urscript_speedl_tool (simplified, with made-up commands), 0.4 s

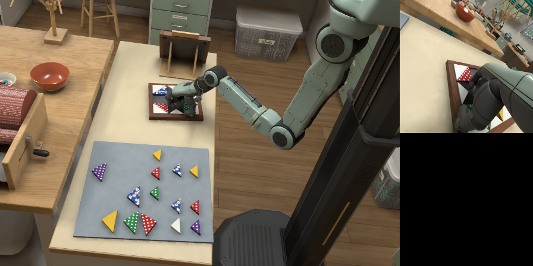R 63 1144 1341, 0 100 0, -85 0 53, 28, tips 22 23 129, 22 89 131, 8 52 89, -13 49 79. Base. Camera 1169, 9 68 73, 99 -13 0

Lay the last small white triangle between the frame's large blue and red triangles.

speedl(in_tool([0.010, -0.006, -0.020, 0.00, 0.00, -0.04]), a=5)
rq_move(192)
set_thumb([0.000, 0.000, 0.000])
set_index([0.000, 0.000, 0.000])
set_middle([0.000, 0.000, 0.000])
set_ring([0.000, 0.000, 0.000])
set_base([0.000, 0.000, 0.000])
